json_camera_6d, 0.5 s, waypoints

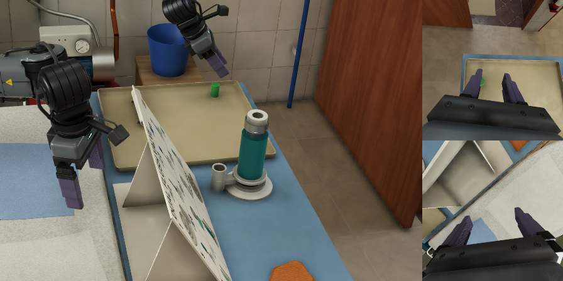R -221 72 1238, 5 77 64, -25 63 -74, 94. L 28 -197 1878, 52 67 53, 9 58 -81, 45. Base. Camera 1030, 8 -81 -58
{"right": {"position": [-0.221, 0.072, 1.238], "rotation": [0.968, 0.121, -0.218, -0.245, 0.626, -0.740], "gripper": 0.094}, "left": {"position": [0.028, -0.197, 1.878], "rotation": [0.849, -0.471, -0.241, 0.090, 0.578, -0.811], "gripper": 0.045}, "base": [0.000, 0.000, 0.000]}

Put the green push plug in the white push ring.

{"right": {"position": [-0.221, 0.073, 1.238], "rotation": [0.968, 0.121, -0.218, -0.245, 0.625, -0.741], "gripper": 0.094}, "left": {"position": [0.019, -0.193, 1.915], "rotation": [0.843, -0.490, -0.223, 0.127, 0.583, -0.802], "gripper": 0.045}, "base": [0.000, 0.000, 0.000]}
